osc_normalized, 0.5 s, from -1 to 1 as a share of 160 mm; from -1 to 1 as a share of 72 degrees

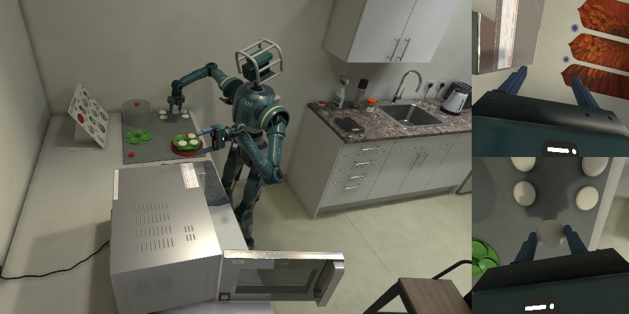R 291 -519 1011, -1 -18 -98, -100 0 1, 54. L 560 291 1309, 100 -2 -9, 9 -2 100, 88. Base. Camera 1120 1242 2056, -51 -63 -59, -82 56 11

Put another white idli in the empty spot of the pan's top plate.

[0.243, 0.729, 0.003, 0.004, -0.001, 0.170, 0.11, 0.000, 0.000, 0.000, 0.000, 0.000, 0.000, -0.60, 0.000, 0.000, 0.000]
